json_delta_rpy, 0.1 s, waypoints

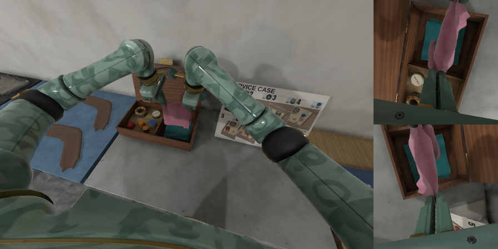R 504 104 248, 23 16 -96, 97 1 23, 4. L 507 220 249, 24 -13 -96, -97 1 -24, 3. Base. Head 14 52. Camera 133 22 609, 60 15 -78, 25 -97 0

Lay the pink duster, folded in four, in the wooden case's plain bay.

{"right": {"position": {"x": -0.9, "y": -2.2, "z": 0.5}, "rotation": {"roll": 0.1, "pitch": 0.1, "yaw": -0.3}, "grip": 0.06}, "left": {"position": {"x": -0.6, "y": -2.0, "z": 0.7}, "rotation": {"roll": 0.3, "pitch": -0.1, "yaw": -0.2}, "grip": 0.05}, "base": {"forward": 0.1, "left": 16.0, "turn_left": 0.0}, "head": {"pan": 0.0, "tilt": -1.0}}
